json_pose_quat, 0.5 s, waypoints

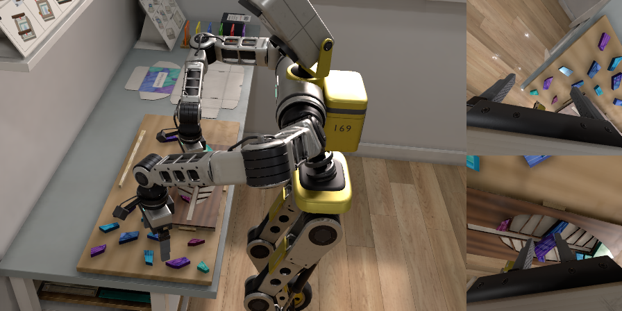R 352 -5 82, 0 -1 -100, 40 -91 1, 41. L 386 379 172, 0 1 -100, 50 -87 -1, 110. Base. Camera 180 1257 1097, 3 -80 -60, -100 -6 3
{"right": {"position": [0.352, -0.005, 0.082], "rotation": [0.004, 0.978, 0.207, -0.002], "gripper": 0.041}, "left": {"position": [0.386, 0.379, 0.172], "rotation": [0.003, -0.966, -0.259, 0.001], "gripper": 0.110}, "base": [0.000, 0.000, 0.000]}

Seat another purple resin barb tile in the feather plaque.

{"right": {"position": [0.309, 0.032, 0.076], "rotation": [0.003, 0.804, 0.595, -0.002], "gripper": 0.040}}
